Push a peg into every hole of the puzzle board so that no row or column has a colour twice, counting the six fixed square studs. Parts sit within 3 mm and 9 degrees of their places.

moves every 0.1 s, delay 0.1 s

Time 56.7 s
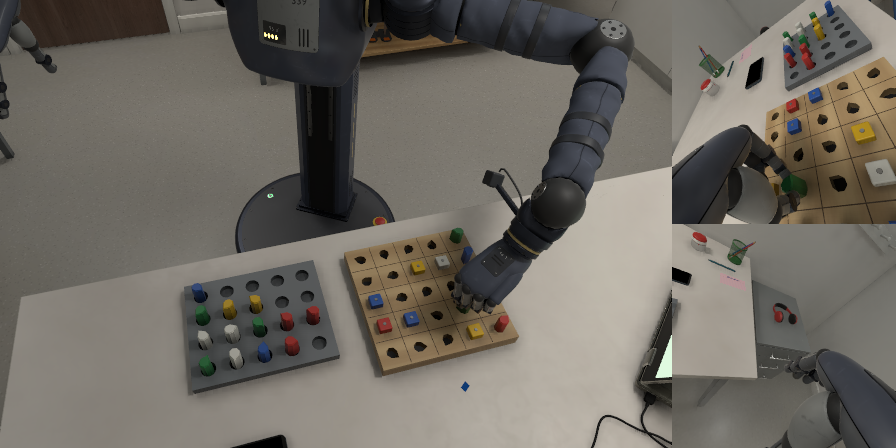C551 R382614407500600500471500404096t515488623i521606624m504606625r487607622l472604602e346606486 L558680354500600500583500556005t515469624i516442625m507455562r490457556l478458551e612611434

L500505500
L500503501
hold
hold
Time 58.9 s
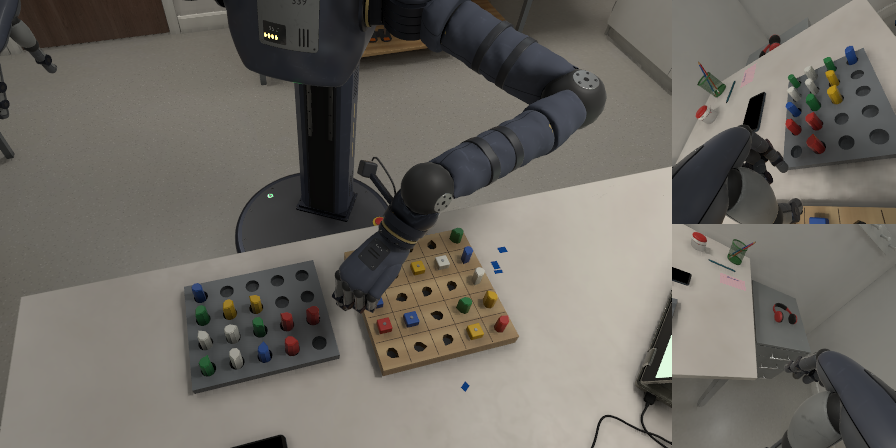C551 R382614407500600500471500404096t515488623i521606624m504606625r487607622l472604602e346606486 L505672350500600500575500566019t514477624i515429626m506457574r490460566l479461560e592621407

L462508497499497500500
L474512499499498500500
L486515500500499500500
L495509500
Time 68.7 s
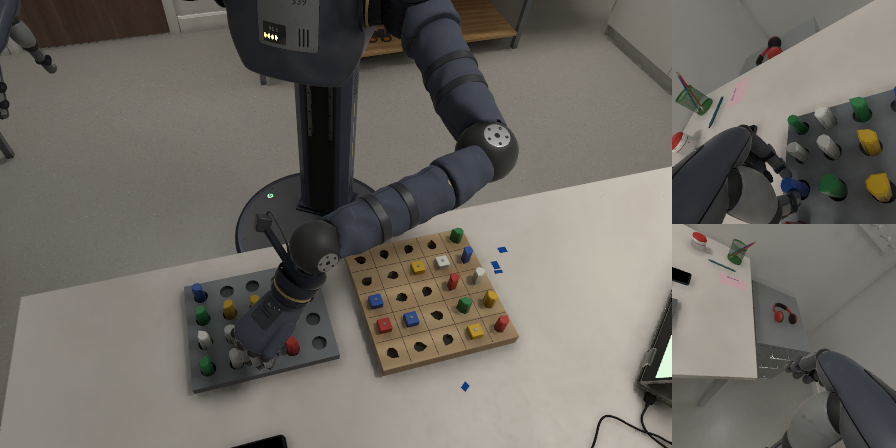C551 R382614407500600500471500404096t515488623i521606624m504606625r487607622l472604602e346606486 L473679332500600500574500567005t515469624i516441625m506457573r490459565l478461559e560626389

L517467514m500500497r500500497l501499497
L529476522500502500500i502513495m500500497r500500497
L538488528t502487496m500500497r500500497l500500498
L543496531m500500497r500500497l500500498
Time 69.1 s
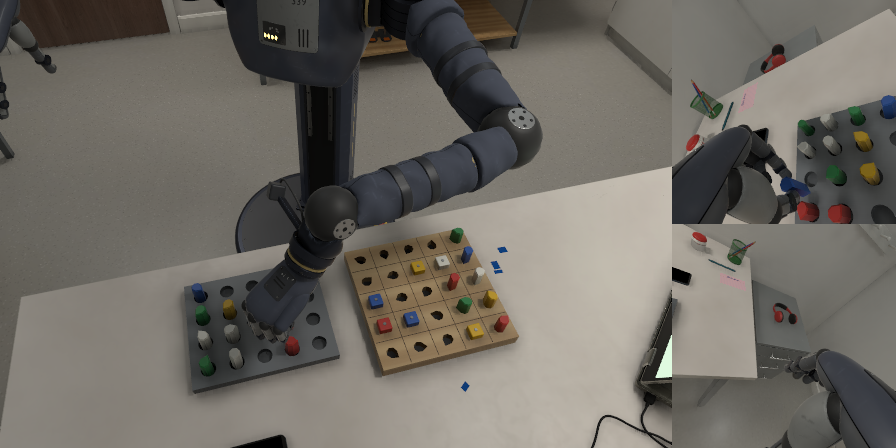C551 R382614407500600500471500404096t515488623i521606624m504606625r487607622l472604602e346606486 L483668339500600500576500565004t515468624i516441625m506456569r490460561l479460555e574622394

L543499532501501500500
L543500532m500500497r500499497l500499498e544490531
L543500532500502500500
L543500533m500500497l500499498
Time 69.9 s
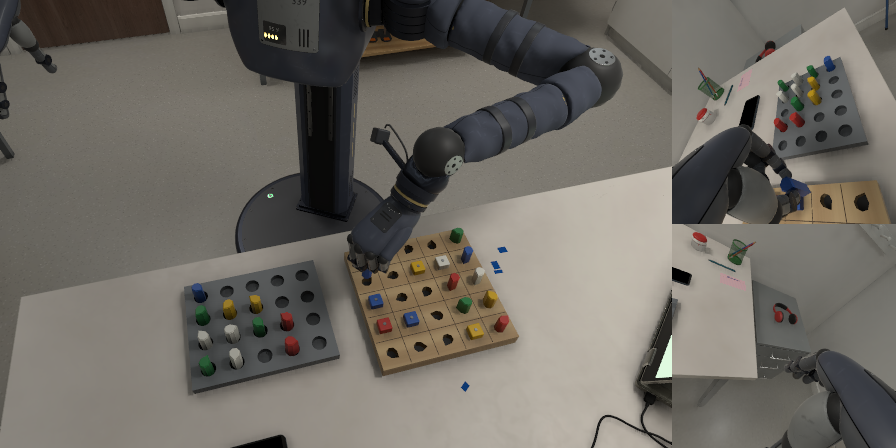C551 R382614407500600500471500404096t515488623i521606624m504606625r487607622l472604602e346606486 L520667367500600499578501563005t515468624i516441625m507455563r490458556l478458551e609613427

L542500532501501500500r499499499
L542501531
L541504530501501500500
L535510526501502500500
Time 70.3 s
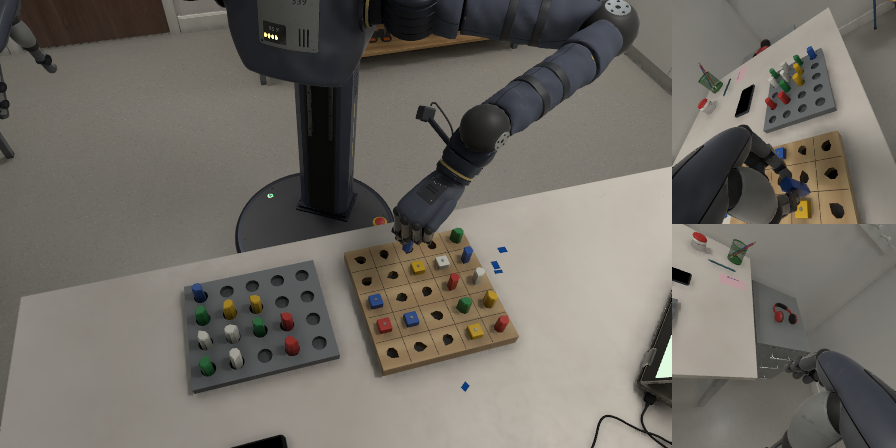C551 R382614407500600500471500404096t515488623i521606624m504606625r487607622l472604602e346606486 L536667380500600500578501562005t515468624i516441625m507455563r490458556l478458551e615606445

L526516520e504489530
L515519511e501497513
L506517503e500502501
L501511500e500502497
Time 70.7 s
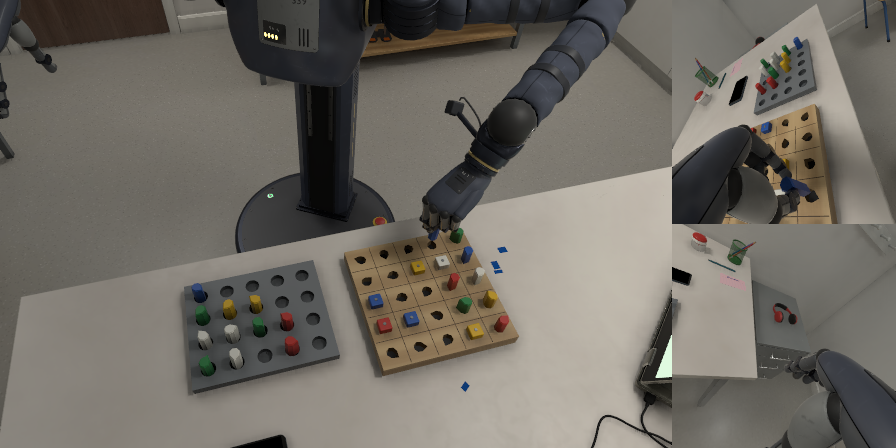C551 R382614407500600500471500404096t515488623i521606624m504606625r487607622l472604602e346606486 L548674389499600500580500561005t515468624i516441625m507455563r490457556l478458551e618601458

hold
hold
hold
L500502500500501498500
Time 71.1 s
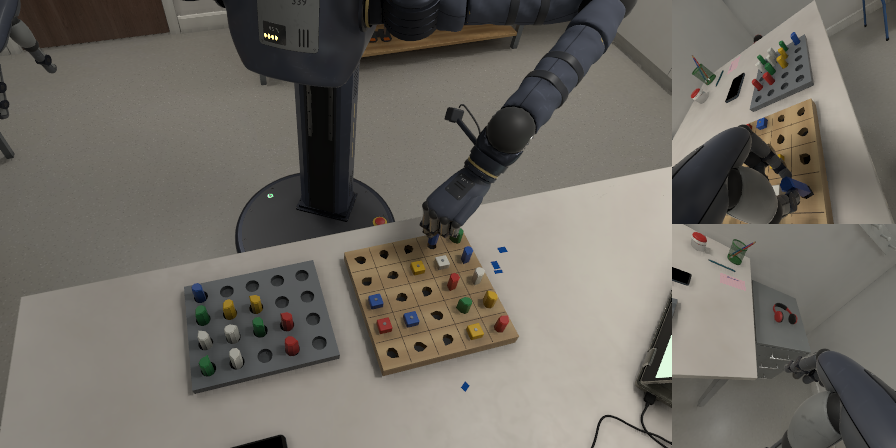C551 R382614407500600500471500404096t515488623i521606624m504606625r487607622l472604602e346606486 L548676389499600500580500561005t515468624i516441625m507455563r490457556l478458551e617601458

L499504499499501496500
L499505499
L500505500
L500505501
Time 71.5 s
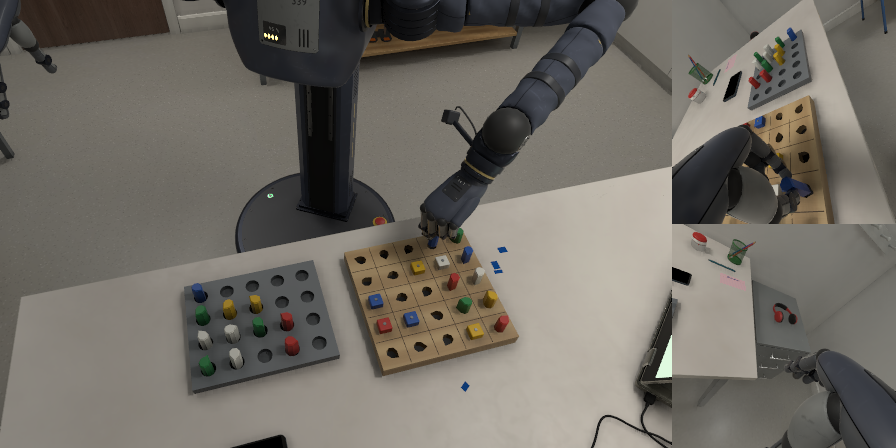C551 R382614407500600500471500404096t515488623i521606624m504606625r487607622l472604602e346606486 L548677388503600500580498560005t515468624i516441625m507455563r490457556l478458551e617601456

L500505501
hold
hold
hold
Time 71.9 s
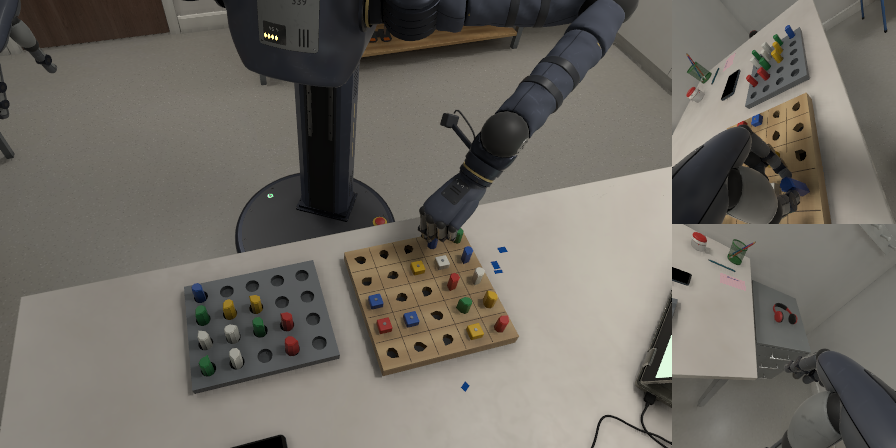C551 R382614407500600500471500404096t515488623i521606624m504606625r487607622l472604602e346606486 L548679388503600500580498560005t515468624i516441625m507455563r490457556l478458551e617601456

L500503500
L500506500
L500506500
L500505500
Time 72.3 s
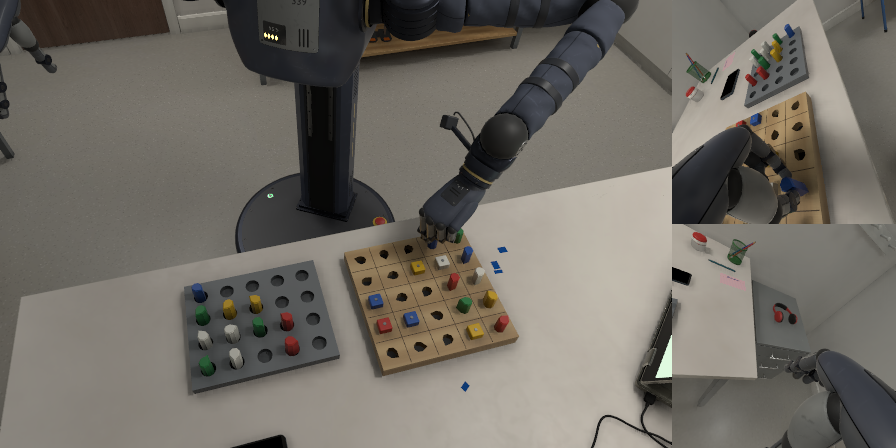C551 R382614407500600500471500404096t515488623i521606624m504606625r487607622l472604602e346606486 L548681388503600500580498560005t515468624i516441625m507455563r490457556l478458551e617602455

hold
hold
hold
Lt501493498i501506498
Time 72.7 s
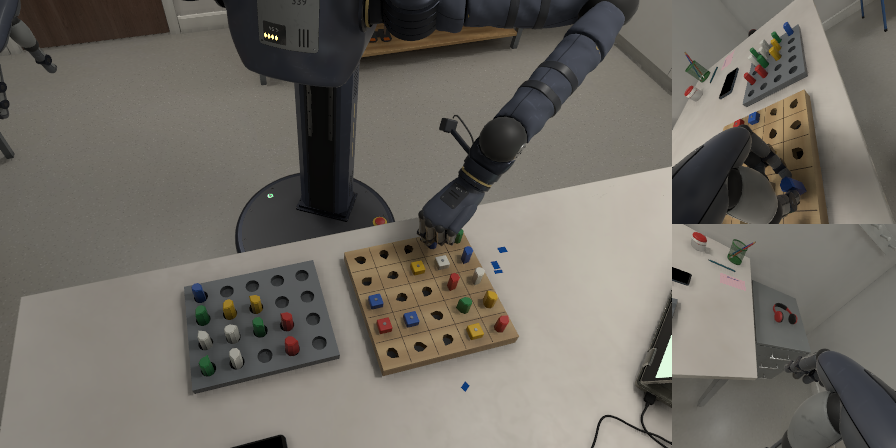C551 R382614407500600500471500404096t515488623i521606624m504606625r487607622l472604602e346606486 L548682388503600500580498560005t515468624i516441625m507455563r490457556l478458551e617602454

L500499500t499500500i500501500
L500498500t500502500i500499500
L500496500500499500500t500503500i500498500
L499487500501497502500t501503500i500496500
L496479499501495503500t500507500i499491500m500500502r500501502l500501501
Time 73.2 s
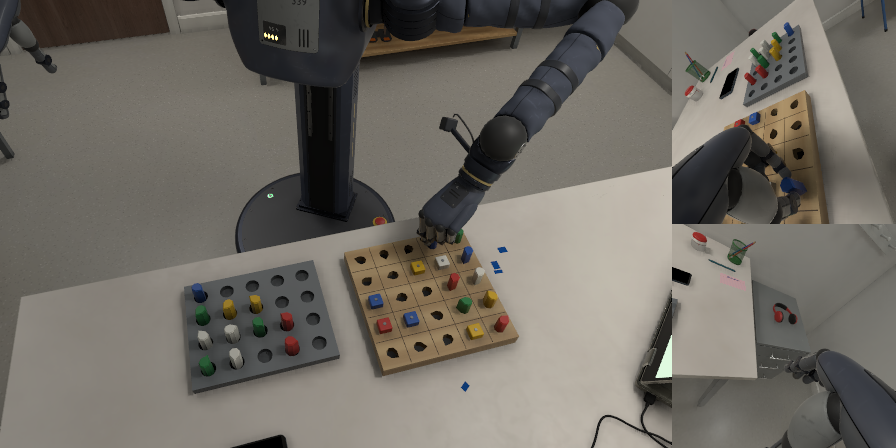C551 R382614407500600500471500404096t515488623i521606624m504606625r487607622l472604602e346606486 L548680388503600500579498561009t515471624i516439625m507455563r490457556l478458551e617601456

L483478495500492502500t500505500i499491500m500500504r500502506l501502505
L469483491500488501500t500504500m500501504r500501505l500501503
L458491489500487500500m500501507l501501505
L453497487500486500500m500501507r500500502l501501504
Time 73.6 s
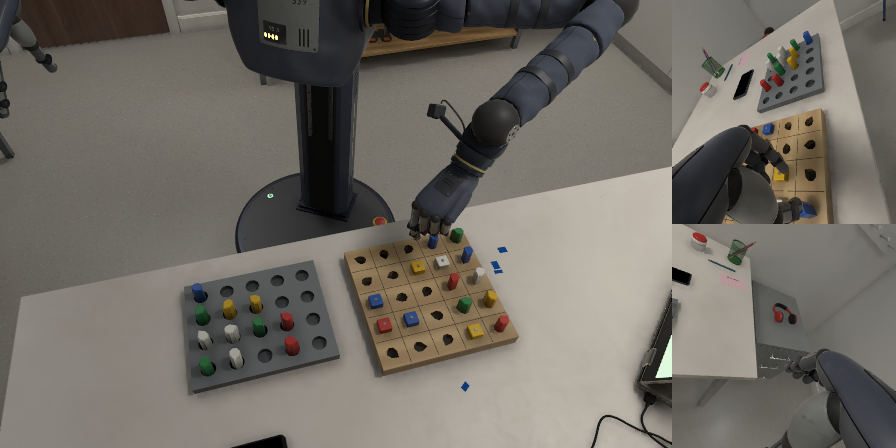C551 R382614407500600500471500404096t515488623i521606624m504606625r487607622l472604602e346606486 L541672387500600501572500570018t515476624i515430625m507456566r490459560l478460555e617603452

L450499486500486500500r500500502
L449499487500486500500r500500502l500501502
L449499487500486500500m499500502r500500502e464524438
L450500487499486500500r500500502l500500501
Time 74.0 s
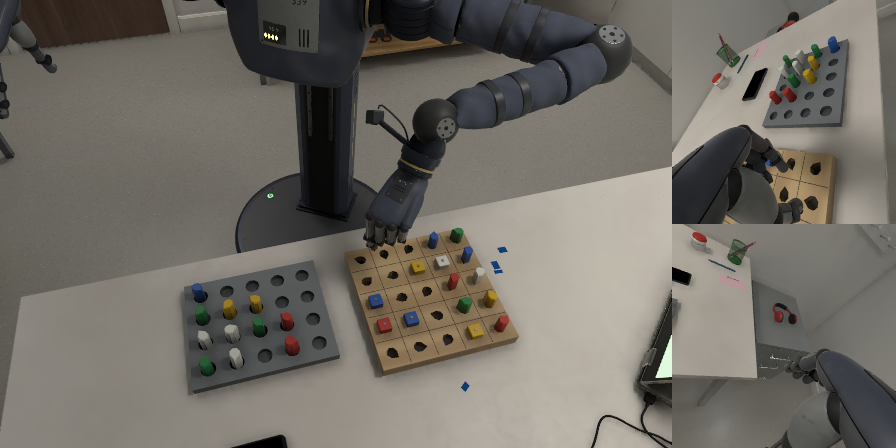C551 R382614407500600500471500404096t515488623i521606624m504606625r487607622l472604602e346606486 L517671380500600501554499584019t515477624i515429625m507457573r490459563l479461559e605616421

L450500487499486500500r500500502
L450500488500486500500
L450499487500486500500
L450499487500486500500e438511462
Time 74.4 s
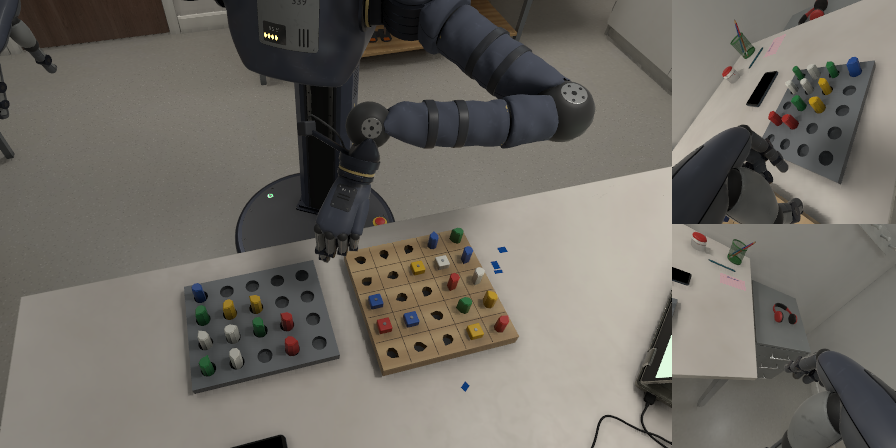C551 R382614407500600500471500404096t515488623i521606624m504606625r487607622l472604602e346606486 L495671374500600501535499594019t515477624i515429625m506457574r490459565l478461559e582625399

L450500487500486500500
L450500488499487500500r500501501
L450500488499487500500
L450500487500487500500
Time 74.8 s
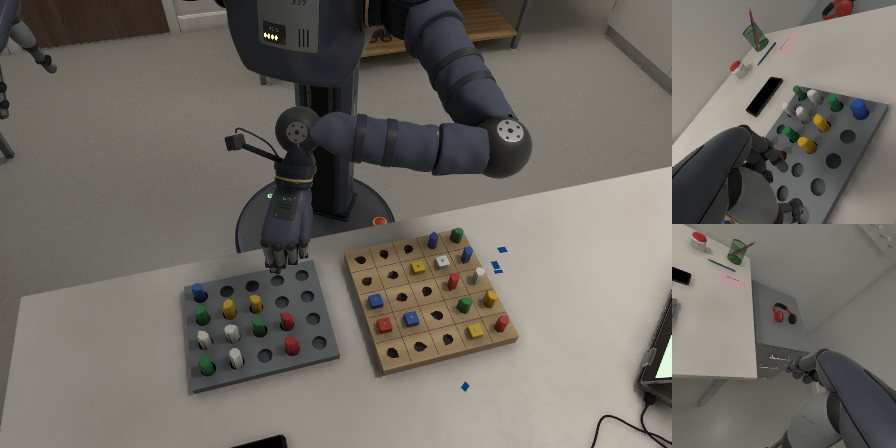C551 R382614407500600500471500404096t515488623i521606624m504606625r487607622l472604602e346606486 L476671369500600501517499598019t515477624i515429625m506457574r490459566l478461559e561628390

L450501487500486500500
L451502488499486500500e439500497
L456505489499487500500e445498501
L464508491499488500500
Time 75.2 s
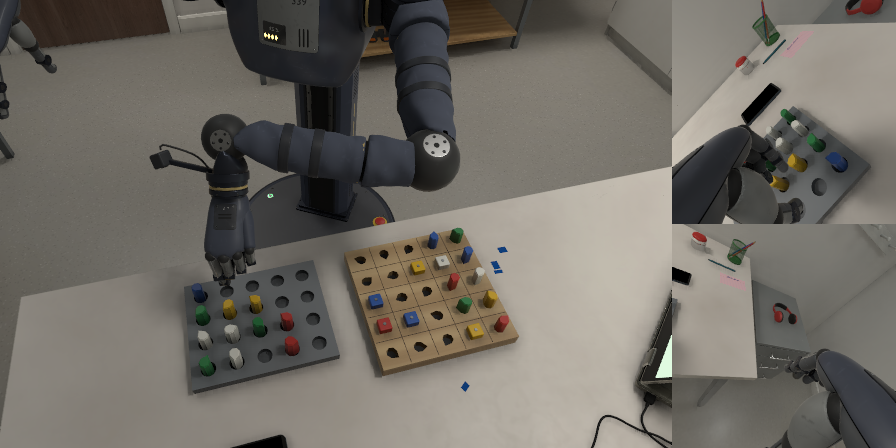C551 R382614407500600500471500404096t515488623i521606624m504606625r487607622l472604602e346606486 L451672362500600501494499600019t515477624i515429625m506457574r490460566l478461559e528629386

L476512494500490500500
L487514497500493500500
L496509498
L500503499
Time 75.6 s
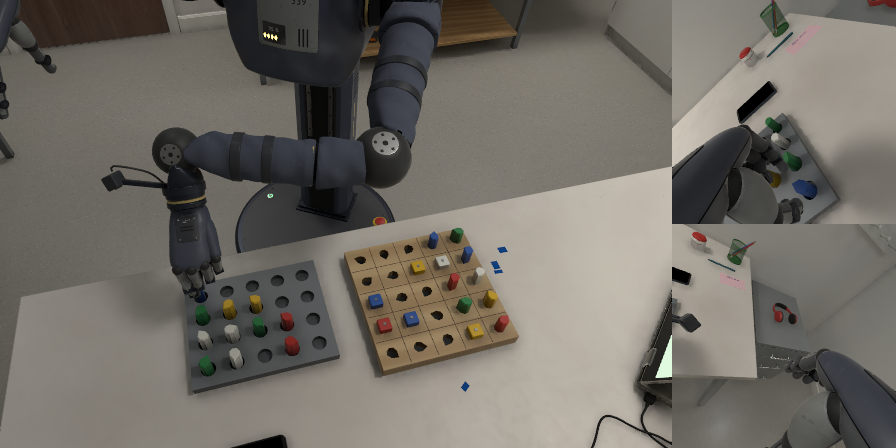C551 R382614407500600500471500404096t515488623i521606624m504606625r487607622l472604602e346606486 L442677360501600501481499598019t515477624i515429625m506457574r490460566l478461559e518632389

hold
hold
L499505501t500497500i500504500
L499511501499499501500t500496500i500505500
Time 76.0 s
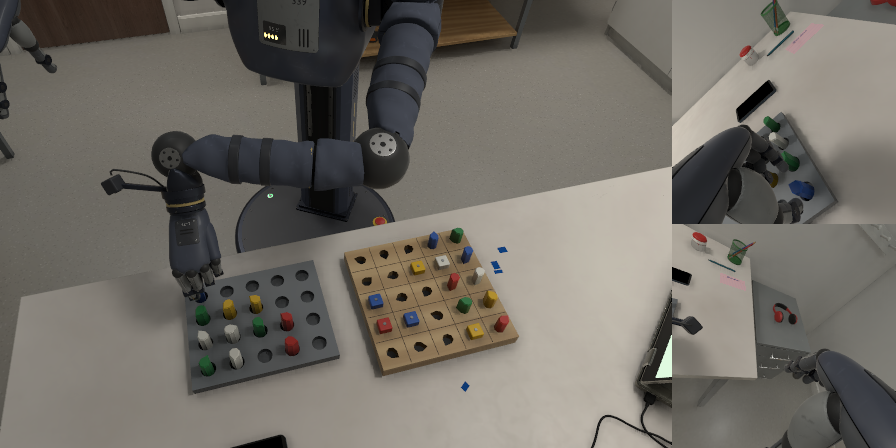C551 R382614407500600500471500404096t515488623i521606624m504606625r487607622l472604602e346606486 L442678360500600500481500598019t515477624i515429625m506457574r490460566l478461559e518632389

L500512501t500496500i500505500
L500509500t500496500i500505500
Lt500497500i500505500
L500502500t500497500i501505500
